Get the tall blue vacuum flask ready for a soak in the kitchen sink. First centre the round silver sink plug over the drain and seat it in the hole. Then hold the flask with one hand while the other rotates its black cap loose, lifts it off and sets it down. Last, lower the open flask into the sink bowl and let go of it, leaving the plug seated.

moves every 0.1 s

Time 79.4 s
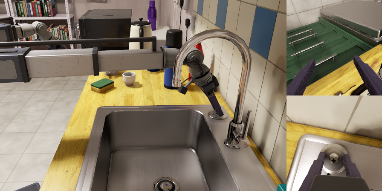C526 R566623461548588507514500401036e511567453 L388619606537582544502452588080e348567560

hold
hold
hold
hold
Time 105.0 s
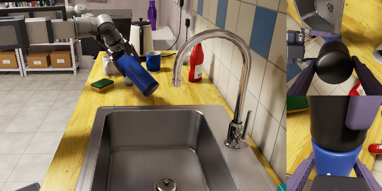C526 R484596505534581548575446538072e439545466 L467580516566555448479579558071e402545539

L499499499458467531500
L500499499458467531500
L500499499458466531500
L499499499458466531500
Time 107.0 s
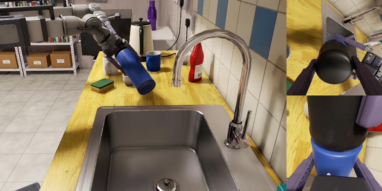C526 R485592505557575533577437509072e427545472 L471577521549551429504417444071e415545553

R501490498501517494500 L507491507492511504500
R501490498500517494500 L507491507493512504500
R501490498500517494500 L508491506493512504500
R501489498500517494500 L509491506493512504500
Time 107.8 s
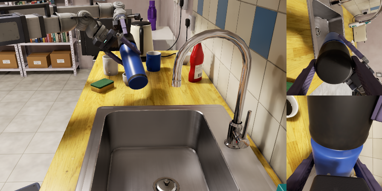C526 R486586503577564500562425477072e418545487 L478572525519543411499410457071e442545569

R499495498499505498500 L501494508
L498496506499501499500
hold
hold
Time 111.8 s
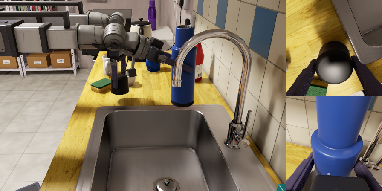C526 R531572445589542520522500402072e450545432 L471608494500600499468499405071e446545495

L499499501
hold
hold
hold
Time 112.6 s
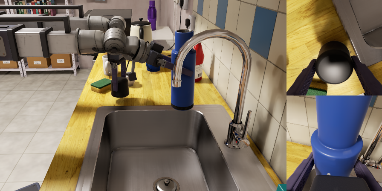C526 R531576445589542520522500402072e450548432 L471613494500600500468500405071e446548495

R499523501e500525499 L499524501e500525500
R499517500e500520499 L499519501e500520500
R499509500e500511499 Le500511500
R498501500
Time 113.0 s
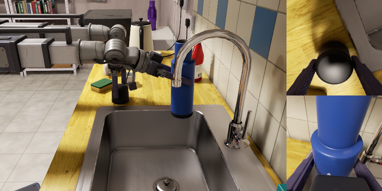C526 R531583445589541520522500402072e450556432 L471619494500600500468500405071e446556495

hold
hold
hold
L499499500500500500510
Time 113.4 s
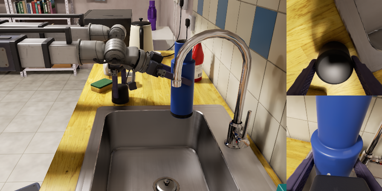C526 R531583445589542520522500402072e450556432 L471619494500600500468500405071e446556495

hold
hold
hold
hold
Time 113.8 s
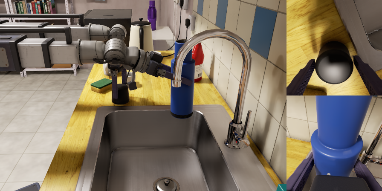C526 R531583445589542520522500402072e450556432 L471619494500600500468500405080e446556495

hold
L498499501500500499500
L497499501499500496500
L495498502497500492500
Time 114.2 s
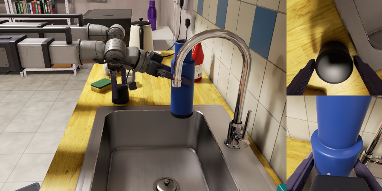C526 R531583445589542520522500402072e450556432 L471619494503600499468500405080e445556495

L492497503496500486500
L490494504495500482500
L489490504494500480500
L490487504493500480500
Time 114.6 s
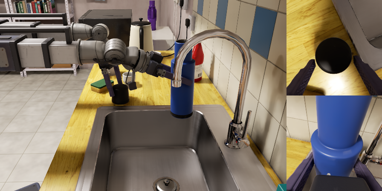C526 R531582445589542520522500402072e450556432 L468617495526596491468500405080e429556500

L490484503493500479500
L489482505494500480500
L486481509495499482500
L482483518496497485500
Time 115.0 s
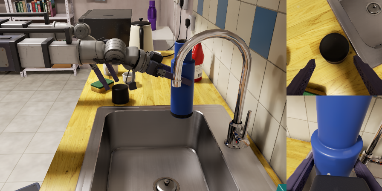C526 R531582445589542520522500402072e450556432 L463610498549586484468500405080e410556506

L475489530498494491500
L469495541500491496500
L465499548501489499500
L462501551502489501500
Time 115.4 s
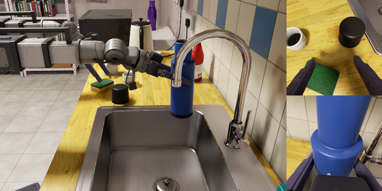C526 R531582445589542520522500402072e450556432 L452608514555583490480501402080e394556515

L462501551502489501500
L462501551502488501500
L462501552502488501500
L462502552502488502500
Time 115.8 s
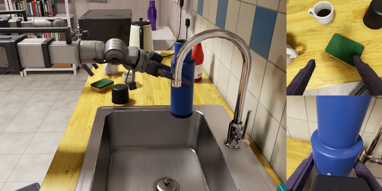C526 R531582445589542520522500402072e450556432 L438609534554584500495503400080e381556525

L462502552502489502500
L462501552502489502500
L462501552502489501500
L463501551502488501500
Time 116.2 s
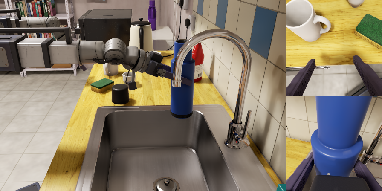C526 R531582445589542520522500402072e450556432 L424610555552585510510505401080e370556536

L462501552502488502500
L462501551502488502500
L462500551502488502500
L462500551502488501500
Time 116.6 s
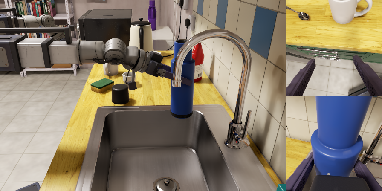C526 R531582445589542520522500402072e450556432 L409610575548586519526508404080e361556547

L463500550502489501500
L468500543502490501500
L476500532502493501500
L485500520502495501500
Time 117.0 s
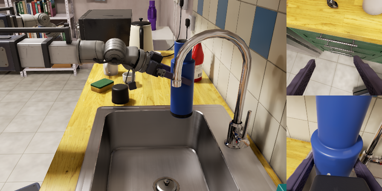C526 R531582445589542520522500402072e450556432 L399610591544586526536510407080e354556556

L493500509501498501500
hold
hold
hold
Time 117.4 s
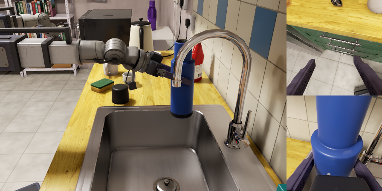C526 R531582445589542520522500402072e450556432 L398610592543586527537510408080e353556557

L499499500
R499499500 L499500500
R499503500e500505499 L499504500e499505500
R499508500e500510499 L500509500e500510500
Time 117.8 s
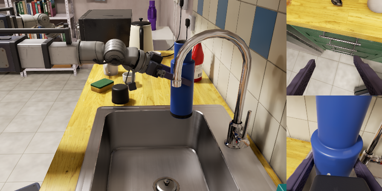C526 R531583445589541520522500402072e450557432 L397611592543586527537511408080e353557557

R500514500e500516500 L500515501e500516500
R500519500e500520500 L500520501e500520500
R499524500e501523500 L499525500e501523501
R499529501e501525500 L499530500e503525502
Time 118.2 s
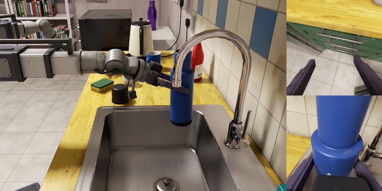C526 R531592445589542520522500402072e450564432 L398619592543586527537510408080e353564557

R499529501e502525500 L499530500e503525502
R500527500e501525500 L500529500e502525501
R499527500501500498500e501524499 L500529500e501524500
R499526500e500525499 L500528500e501525500
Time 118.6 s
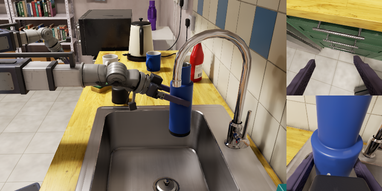C526 R531603445588543520522500402072e451574432 L398630592542587526537510408080e354574558

R499526500e500525500 L500528500e500525500
R500525500e500524500 L499527500e500524500
R499525500e500524500 L499527500e500524500
R499526500e500525500 L499529500e501525501
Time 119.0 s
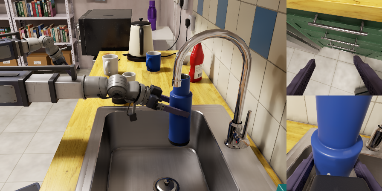C526 R531612445588543520522500402072e451584432 L398640592542587527537510408080e354584558

R499526500e500525500 L500528500e501525501
R500526500e501524500 L500528500e501524501
R500527500e501525500 L500529501e501525501
R499526500e500525500 L499528501e500525501
